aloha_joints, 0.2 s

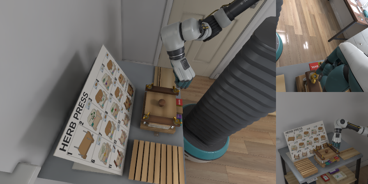R joints 13 27 104 66 -103 -67, 406 -258 146, 1 0 -100, 7 100 0, 0, tips 21 44 80, 18 47 124, 7 44 74, -10 41 66, -22 39 60. Torso joints 460. Base. Camera 841 -142 608, -46 -37 -80, -70 71 8
[0.222, 0.474, 1.815, 1.159, -1.801, -1.167, 0.00, 0.021, 0.044, 0.080, 0.018, 0.047, 0.124, 0.007, 0.044, 0.074, -0.010, 0.041, 0.066, -0.022, 0.039, 0.060, 0.460, 0.000, 0.000, 0.000]

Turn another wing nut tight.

[0.215, 0.423, 1.769, 1.110, -1.828, -1.259, 0.00, 0.021, 0.044, 0.080, 0.018, 0.047, 0.125, 0.007, 0.043, 0.075, -0.010, 0.040, 0.067, -0.022, 0.039, 0.060, 0.460, 0.000, 0.000, -0.001]
